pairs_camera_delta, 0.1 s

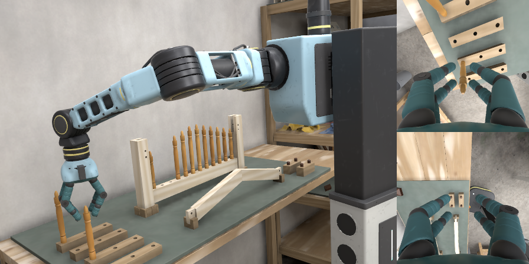R 500 -149 1544, 9 98 18, 72 6 -69, 43, tips 19 -30 131, 19 30 131, -19 30 131, -19 -30 131. L -279 193 923, 8 98 18, 89 -15 43, 24, tips 19 20 131, 19 -20 131, -19 -20 131, -19 20 131. Base. Camera 485, -8 -98 -18

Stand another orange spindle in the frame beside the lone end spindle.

R: position x=+0 y=+0 z=+0 rotation rx=+0.0 ry=+0.0 rz=+0.1 grip=+1 thumb thumb_x=+0 thumb_y=+0 thumb_z=+0 index index_x=+0 index_y=+1 index_z=+0 middle middle_x=+0 middle_y=+1 middle_z=+0 ring ring_x=+0 ring_y=-1 ring_z=+0 | L: position x=+1 y=+2 z=-1 grip=-8 thumb thumb_x=+0 thumb_y=-5 thumb_z=+0 index index_x=+0 index_y=+3 index_z=+0 middle middle_x=+0 middle_y=+4 middle_z=+0 ring ring_x=+0 ring_y=-3 ring_z=+0 | base forward=+0 left=+0 turn_left=+0.0
